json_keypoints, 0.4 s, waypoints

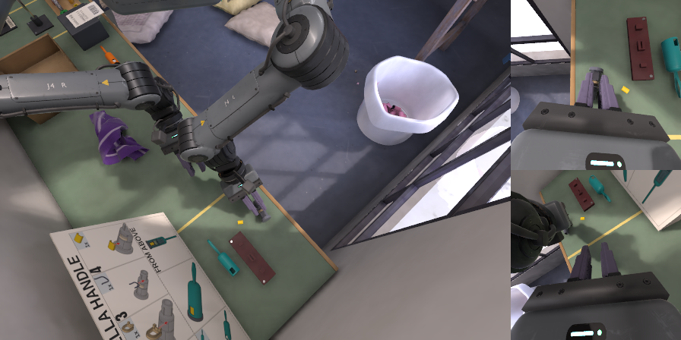R 402 -5 108, 67 28 -69, 21 -96 -18, 21. L 517 143 47, 55 38 -75, 38 -91 -18, 15. Base. Camera 680 122 779, -35 4 -94, 14 99 -1
{"right": {"points": [321.7, -38.8, 190.8, 397.2, 14.5, 111.5, 406.0, -25.1, 104.1]}, "left": {"points": [451.5, 98.2, 136.5, 523.5, 127.7, 43.6, 510.3, 159.2, 49.8]}, "base": [0.0, 0.0, 0.000]}

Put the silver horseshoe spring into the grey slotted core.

{"right": {"points": [321.7, -39.0, 190.8, 397.1, 14.3, 111.4, 406.0, -25.3, 104.0]}, "left": {"points": [452.4, 99.0, 128.4, 523.3, 130.9, 35.6, 511.1, 160.0, 41.8]}}
